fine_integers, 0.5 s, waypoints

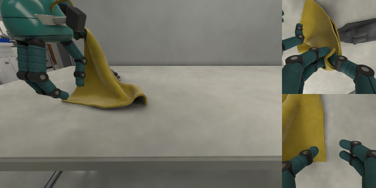R 398 159 862, 11 -1 -99, -96 26 -11, 38, tips 0 -28 146, 12 27 147, -12 27 147. L 516 174 976, 7 -37 -93, 98 18 0, 0, tips 0 6 142, 12 -6 144, -12 -9 145. Base. Head 0 25. Camera 187 0 940, 91 0 -42, 0 -100 0
39797,15936,86211,-18648,24235,-1131,3774,0,-2804,14576,1152,2677,14680,-1151,2681,14663,51575,17415,97610,18038,21693,-3580,0,0,637,14234,1151,-588,14399,-1151,-912,14513,0,0,0,13,4356

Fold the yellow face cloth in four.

40595,17137,85211,-20706,22668,-1226,3791,0,-2736,14570,1152,2694,14677,-1152,2698,14660,52175,17416,97010,17996,21663,-3644,0,0,-1644,12784,1151,1185,13509,-1152,1305,13384,-4,-11,0,13,4360
